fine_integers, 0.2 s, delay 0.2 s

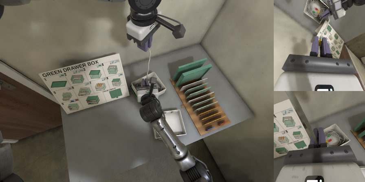R 513 68 241, 87 38 -32, 40 -92 0, 3. L 527 88 481, 8 -5 -100, -93 36 -9, 10. Base. Head 17 66. Camera 217 18 802, 39 12 -91, 30 -95 0
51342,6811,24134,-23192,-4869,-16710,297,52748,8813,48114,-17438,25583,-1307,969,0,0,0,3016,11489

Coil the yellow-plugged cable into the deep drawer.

52609,6968,19875,-23181,-4852,-16735,0,53569,9007,43950,-19035,24612,-977,0,6,-9,4,3017,11485
